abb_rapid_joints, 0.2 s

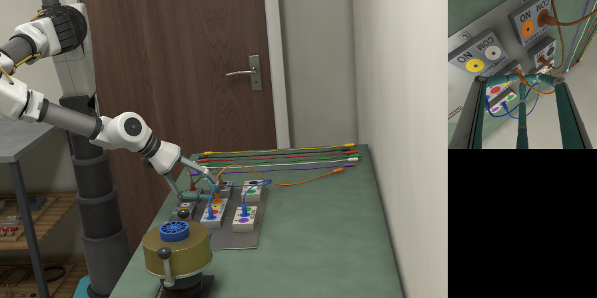R joints 99 108 -142 125 33 -17 26, 429 -457 55, 66 20 -73, 66 32 68, 13, tips 0 -16 199, 9 6 198, -10 6 198. Torso joints 459. Base. Camera 516 -1955 664, -3 95 -31, 99 0 -11
MoveAbsJ [99.2,108.3,-141.7,125.1,33.2,-16.5,25.7], vmax, fine, tool0;
g_MoveTo 13.2;
Set_thumb [0.0,-15.8,199.2];
Set_index [9.4,6.0,197.9];
Set_middle [-10.3,6.3,198.1];
Set_torso [458.7];
Set_base [0.0,0.0,0.0];

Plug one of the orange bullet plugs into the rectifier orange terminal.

MoveAbsJ [98.7,107.7,-142.0,124.4,32.1,-15.9,27.0], vmax, fine, tool0;
g_MoveTo 0.0;
Set_index [-0.3,3.3,194.6];
Set_middle [0.0,2.7,194.8];
Set_base [-0.2,0.1,0.0];
